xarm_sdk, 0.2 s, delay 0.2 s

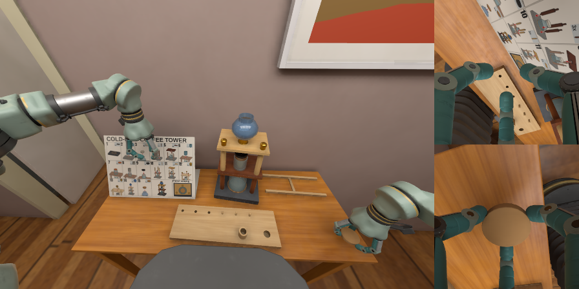R 335 -467 63, 0 0 -100, -72 70 0, 50, tips 0 -33 146, 29 16 146, -29 16 146. L 517 287 269, -1 0 -100, 100 1 -1, 36, tips 0 26 146, 23 -13 147, -22 -13 147. Base. Camera 111 2 645, 78 3 -62, 4 -100 0
right.set_servo_cartesian([335.2, -466.9, 63.3, -179.9, -0.2, -134.2])
right.set_gripper_position(299)
right.move_thumb(0.0, -33.2, 145.8)
right.move_index(28.6, 16.5, 145.9)
right.move_middle(-28.5, 16.4, 145.7)
left.set_servo_cartesian([516.8, 286.5, 269.3, -179.6, 0.2, 90.6])
left.set_gripper_position(216)
left.move_thumb(0.0, 26.0, 146.4)
left.move_index(22.7, -12.9, 146.8)
left.move_middle(-22.5, -13.2, 146.7)
base.move(0.0, 0.0, 0.0)

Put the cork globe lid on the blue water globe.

right.set_servo_cartesian([375.3, -395.9, 152.6, -180.0, -0.3, -134.2])
right.set_gripper_position(210)
right.move_thumb(0.0, -24.1, 143.0)
right.move_index(15.7, 9.0, 141.4)
right.move_middle(-16.0, 9.5, 141.8)
left.set_servo_cartesian([517.3, 286.8, 269.0, -179.6, 0.2, 90.6])
left.set_gripper_position(215)
left.move_thumb(0.0, 26.1, 146.3)
left.move_index(22.6, -12.8, 146.8)
left.move_middle(-22.4, -13.3, 146.8)
base.move(-0.2, 0.0, 0.0)
